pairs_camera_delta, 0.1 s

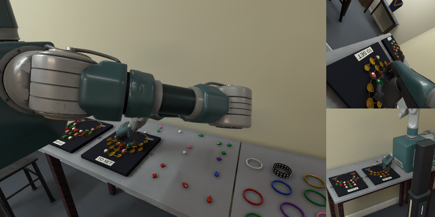R -155 165 756, 9 80 60, -97 -7 25, 6, tips 18 31 107, 18 60 109, 7 45 63, -10 42 56, -22 42 51. Base. Camera 491, -3 -92 -39

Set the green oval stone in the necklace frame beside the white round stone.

position x=-47 y=+12 z=-16 rotation rx=+0.0 ry=+0.6 rz=+0.5 grip=-6 thumb thumb_x=+0 thumb_y=+5 thumb_z=-3 index index_x=+1 index_y=-7 index_z=-4 middle middle_x=+0 middle_y=+0 middle_z=+0 ring ring_x=-1 ring_y=+1 ring_z=-1 little little_x=+0 little_y=+0 little_z=+0 | base forward=+0 left=+0 turn_left=+0.0
